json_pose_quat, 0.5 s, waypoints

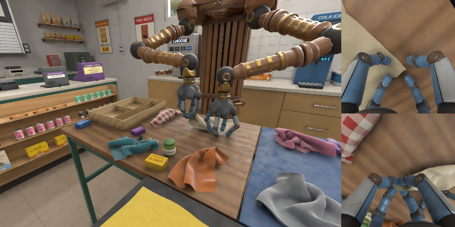R 546 32 74, 0 0 -100, 0 100 0, 5, tips 0 -12 176, 10 -1 174, -1 13 175, -13 0 175. L 528 208 16, 0 0 -100, 4 100 0, 59, tips 0 41 177, 37 0 176, 0 -37 176, -37 0 177. Base. Camera 1256 401 391, -77 -53 -36, -56 83 -2
{"right": {"position": [0.546, 0.032, 0.074], "rotation": [0.000, 0.002, -1.000, 0.001], "gripper": 0.005, "thumb": [0.000, -0.012, 0.176], "index": [0.010, -0.001, 0.174], "middle": [-0.001, 0.013, 0.175], "ring": [-0.013, 0.000, 0.175]}, "left": {"position": [0.528, 0.208, 0.016], "rotation": [0.002, -0.018, -1.000, 0.001], "gripper": 0.059, "thumb": [0.000, 0.041, 0.177], "index": [0.037, 0.000, 0.176], "middle": [0.000, -0.037, 0.176], "ring": [-0.037, 0.000, 0.177]}, "base": [0.000, 0.000, 0.000]}

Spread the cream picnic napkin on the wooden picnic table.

{"right": {"gripper": 0.000, "thumb": [0.000, -0.003, 0.170], "index": [-0.001, 0.000, 0.167], "middle": [0.000, -0.001, 0.167], "ring": [0.000, 0.000, 0.166]}, "left": {"position": [0.525, 0.203, 0.015], "gripper": 0.052, "thumb": [0.000, 0.037, 0.177], "index": [0.034, 0.000, 0.176], "middle": [0.000, -0.034, 0.176], "ring": [-0.033, 0.000, 0.177]}}
